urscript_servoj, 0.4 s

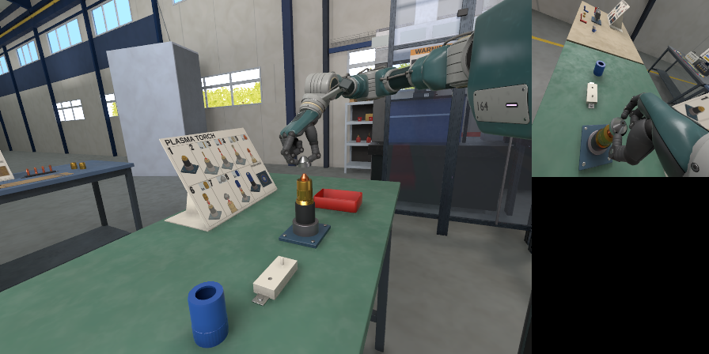R joints 86 63 -90 126 80 -50 25, 443 -84 1047, -11 13 -99, 74 67 1, 18, tips 17 23 107, 17 68 108, 6 45 63, -10 43 57, -22 42 52. Torso joints 762. Base. Camera 395 530 1176, 22 -94 -24, -97 -21 -6
servoj([1.4968, 1.1081, -1.5695, 2.1962, 1.3979, -0.8760, 0.4445])
rq_move(207)
set_thumb([0.017, 0.023, 0.107])
set_index([0.017, 0.068, 0.108])
set_middle([0.006, 0.045, 0.063])
set_ring([-0.010, 0.043, 0.057])
set_little([-0.022, 0.042, 0.052])
set_torso([0.762])
set_base([0.000, 0.000, 0.0000])

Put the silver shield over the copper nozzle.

servoj([1.4702, 1.1173, -1.5784, 2.2039, 1.3518, -0.8438, 0.4499])
rq_move(247)
set_thumb([0.017, 0.028, 0.105])
set_index([0.018, 0.062, 0.106])
set_middle([0.006, 0.044, 0.064])
set_ring([-0.010, 0.042, 0.057])
set_base([0.000, 0.000, -0.0001])
